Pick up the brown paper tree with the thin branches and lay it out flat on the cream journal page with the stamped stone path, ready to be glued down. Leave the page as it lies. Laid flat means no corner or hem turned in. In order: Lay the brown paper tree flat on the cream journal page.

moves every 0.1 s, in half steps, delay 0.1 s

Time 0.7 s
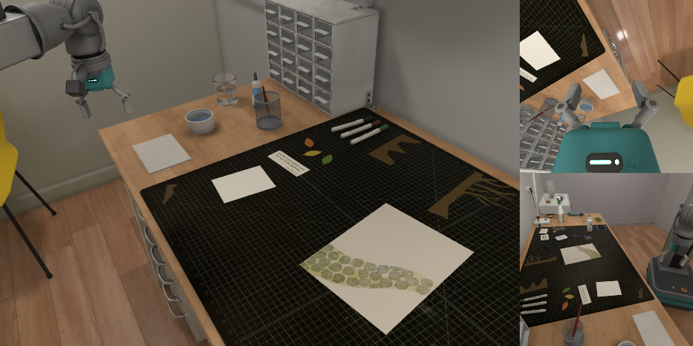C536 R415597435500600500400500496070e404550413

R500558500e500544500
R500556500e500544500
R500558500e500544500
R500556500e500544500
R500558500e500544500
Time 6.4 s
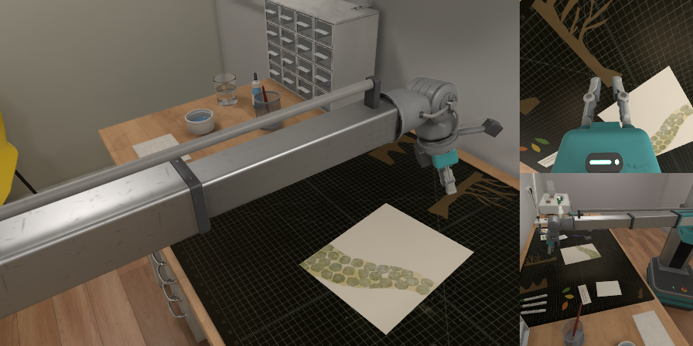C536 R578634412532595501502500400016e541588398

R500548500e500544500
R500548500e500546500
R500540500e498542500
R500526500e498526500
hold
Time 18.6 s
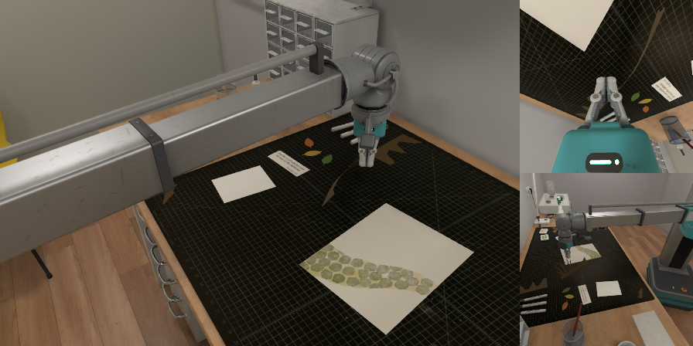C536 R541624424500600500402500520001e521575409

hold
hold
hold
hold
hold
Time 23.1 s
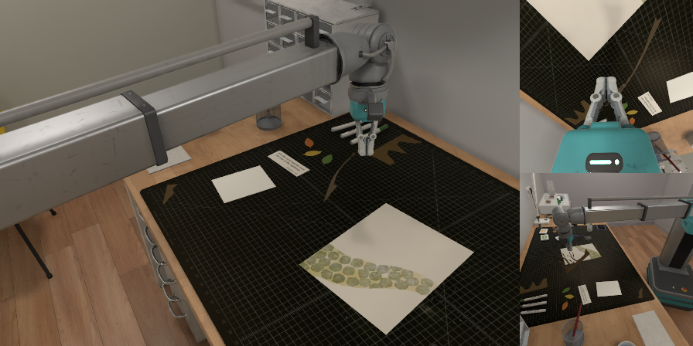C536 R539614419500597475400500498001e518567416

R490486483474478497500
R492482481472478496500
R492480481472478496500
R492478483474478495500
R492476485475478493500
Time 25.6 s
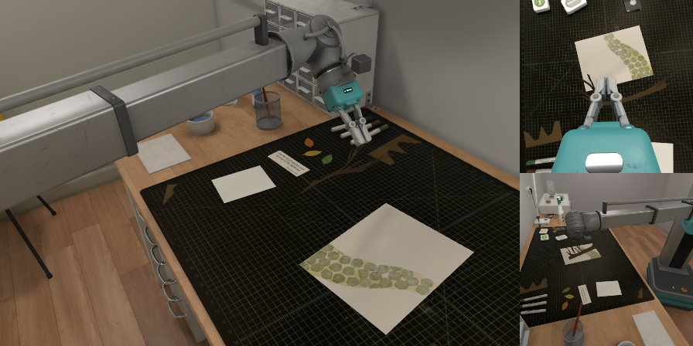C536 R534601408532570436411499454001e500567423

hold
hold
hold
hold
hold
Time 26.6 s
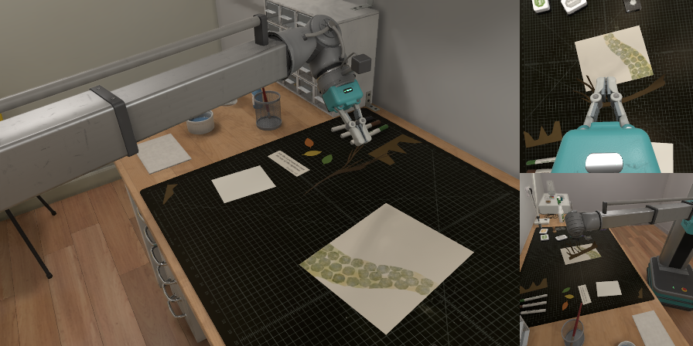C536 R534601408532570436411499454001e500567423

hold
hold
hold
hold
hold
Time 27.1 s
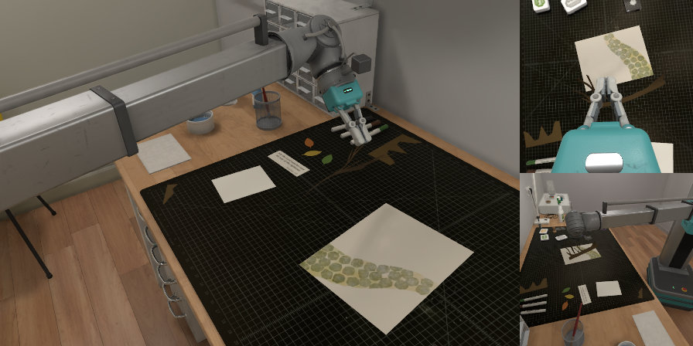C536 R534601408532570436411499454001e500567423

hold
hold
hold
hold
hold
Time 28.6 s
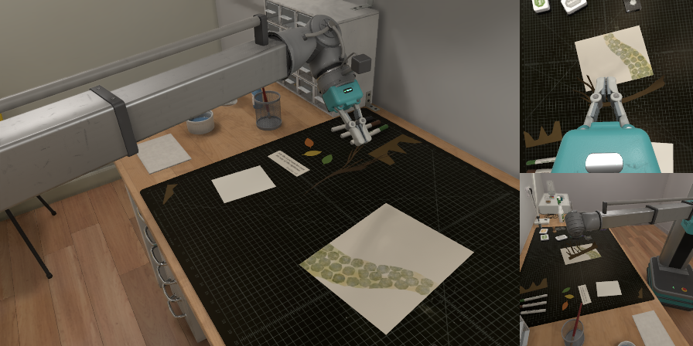C536 R534601408532570436411499454001e500567423

hold
hold
hold
hold
hold
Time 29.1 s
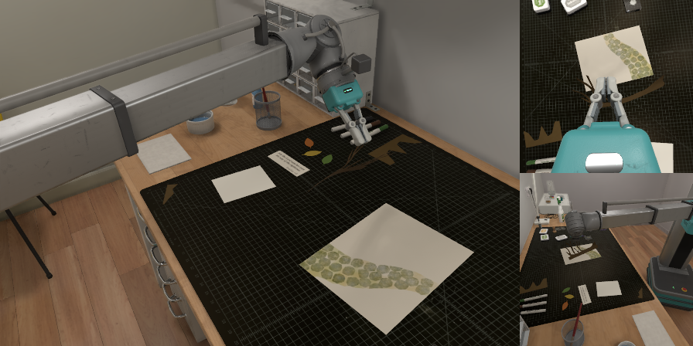C536 R534601408532570436411499454001e500567423

hold
hold
hold
R500502500
R500510500e498512498
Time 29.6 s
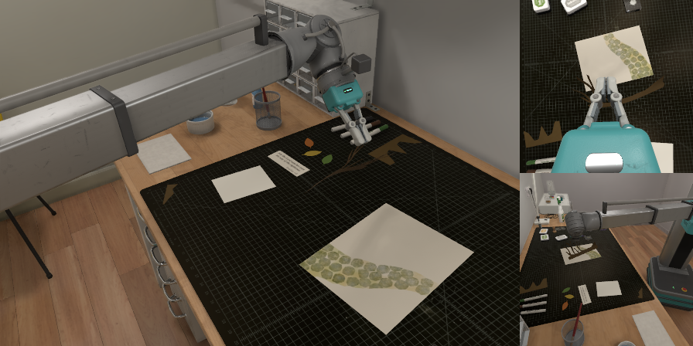C536 R534601408532570436411499454001e500567423

R500526500e498526498
R500542500e499538496
R500554500e499544494
R500556500e501544494
R500554500e499544496
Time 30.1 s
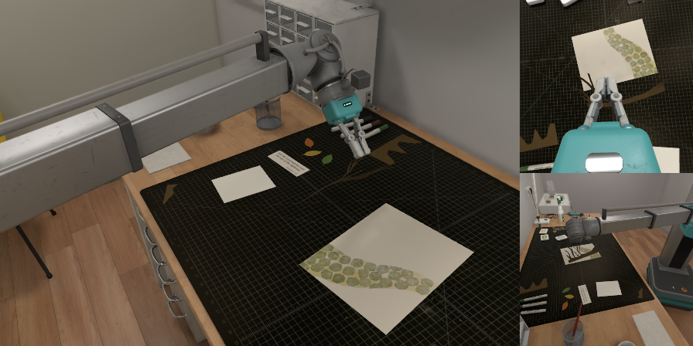C536 R534611408532571437411499454001e500577422

R500552500e498544498
R500548500e498544498
R500538500496498497500e496542501
R500520500
hold
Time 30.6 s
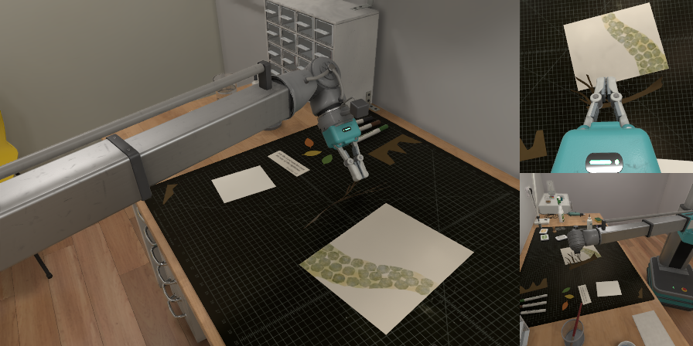C536 R534622409533570436411499454001e500588423

hold
hold
hold
hold
hold
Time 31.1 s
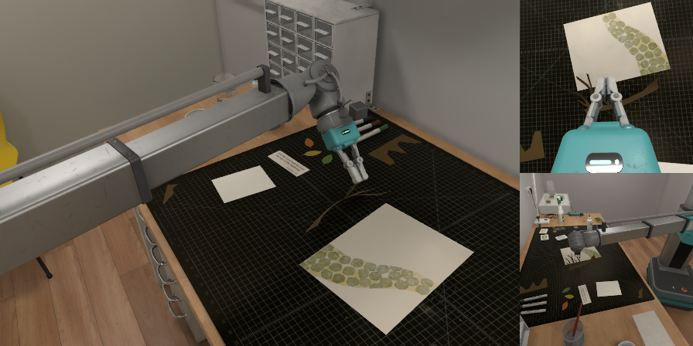C536 R534622409533570437411500454001e500588423

hold
hold
hold
hold
hold
R506502489502500500500
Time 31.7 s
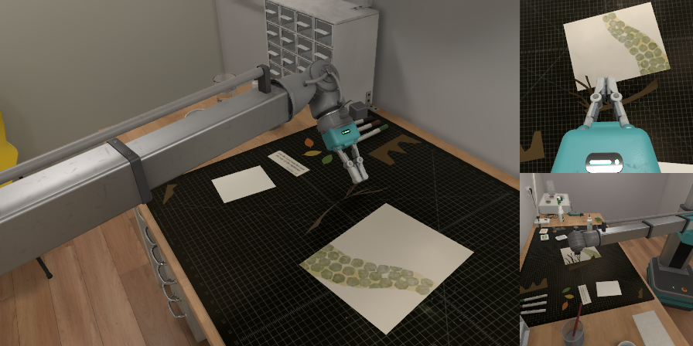C536 R534622409533570437411500454001e500588423

R511506475504500503500
R517510462508500503500
R522514456509500505500
R524518453513500508500
R524522453517500508500
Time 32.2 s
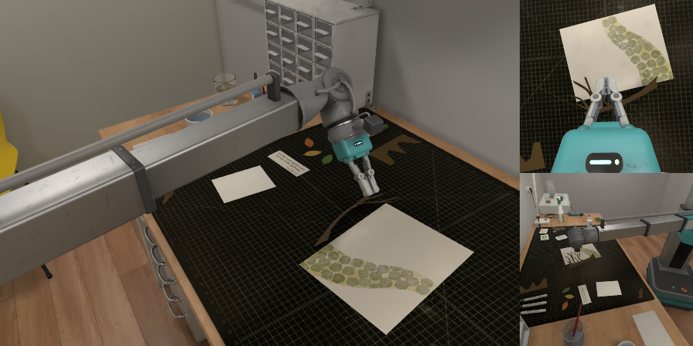C536 R539625399530576442411499454001e506588411

R522522453521500511500
R524524453523500511500
R524524455525500511500
R524522455525500511500
R522522454526500514500
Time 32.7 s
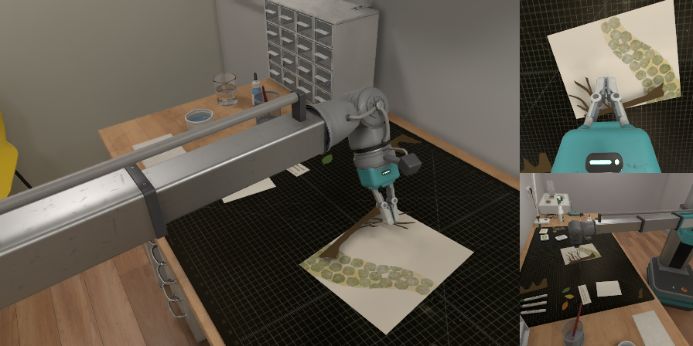C536 R546632386521589460411500454001e515588391

R520520458528500516500
R519518460530500516500
R519514464530500514500
R516510470530500514500
R511508475528500516500
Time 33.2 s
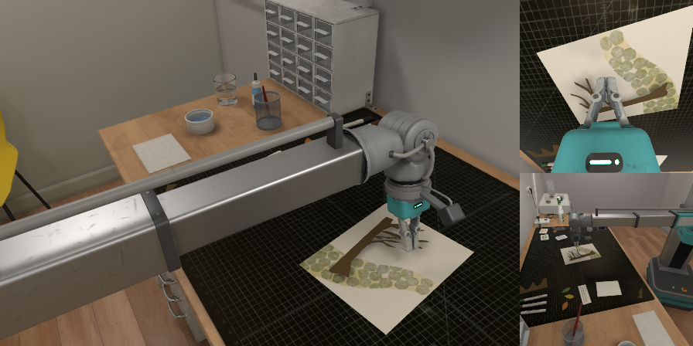C536 R551636376507599486411500454001e526588371

R509504481524500513500
R506502489517500508500
R503500494510500503500
hold
R500500500
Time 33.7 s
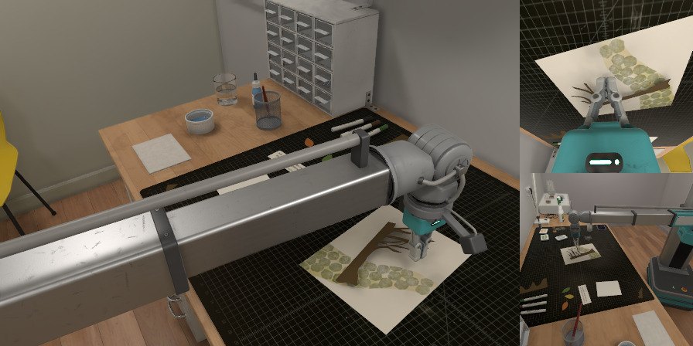C536 R553637373500600500411500454001e530588362

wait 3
R500502500
R500512500e502512502
R500526500e502526502
R500536500e502536502
R500534500e502534502
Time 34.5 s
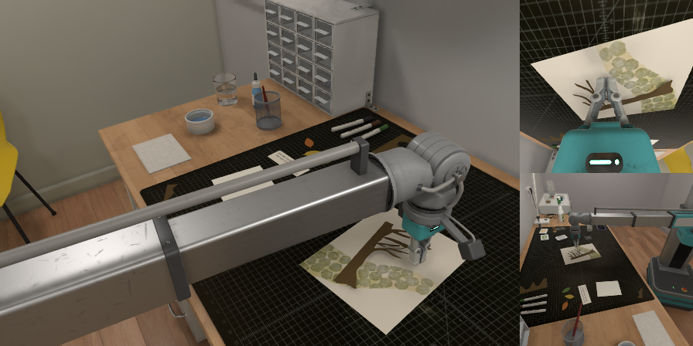C536 R553642373500600500411500454001e530593362

R500520500e502522502
R500506500
hold
hold
hold
R500500500500500500519
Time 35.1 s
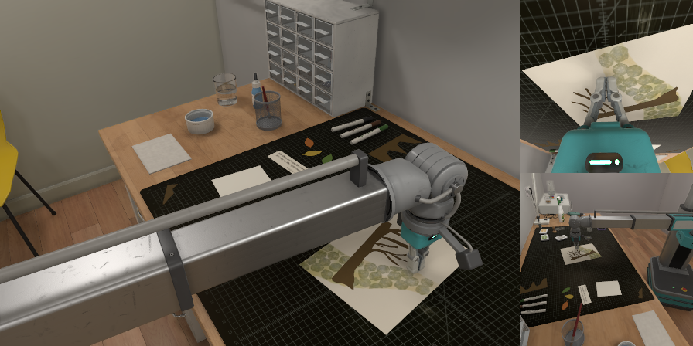C536 R553644373500600500411500454001e530595362

hold
hold
hold
hold
hold
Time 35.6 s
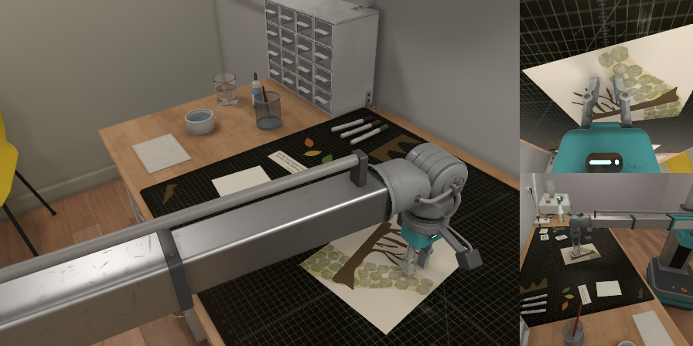C536 R553644373500600500411500454020e530595362

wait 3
R500490500e500490502
R500474500e500474502
R500456500e500462502
R500446500e500456502
R500442500e500456502
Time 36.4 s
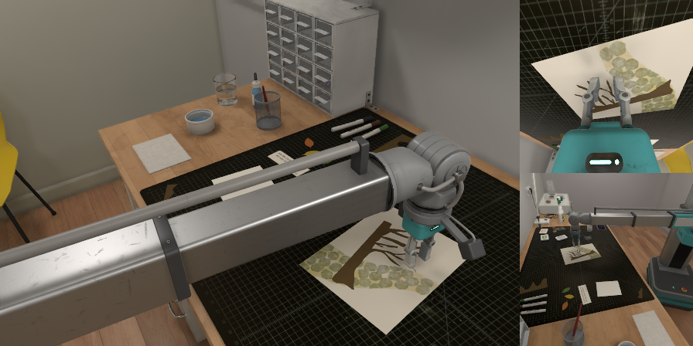C536 R553637373500600500411500454020e530588362

R500444500e500456502
R500446500e500456502
R500454500e500456502
R500470500e500470502
hold
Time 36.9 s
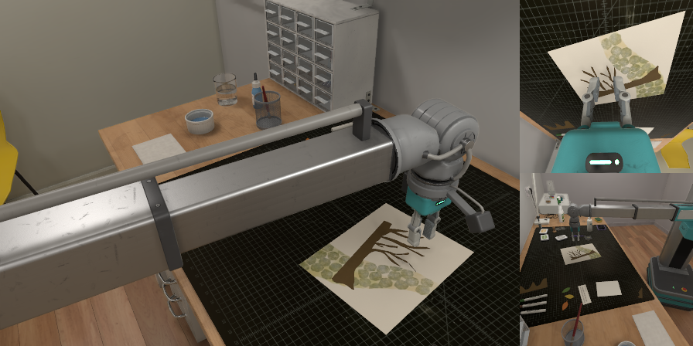C536 R553625373500600500411500454020e530576362

hold
hold
hold
hold
hold
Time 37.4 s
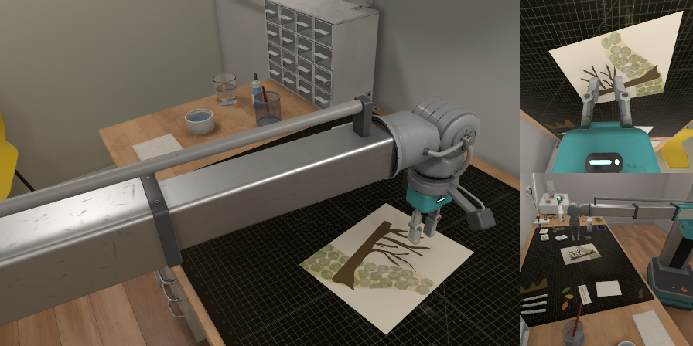C536 R553625373500600500411500454020e530577362

hold
hold
hold
hold
hold
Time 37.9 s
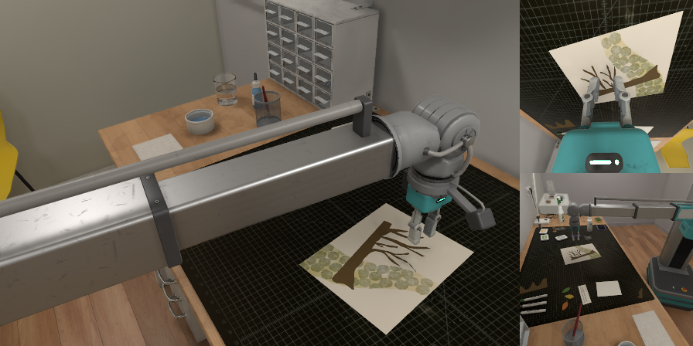C536 R553625373500600500411500454020e530577362

done
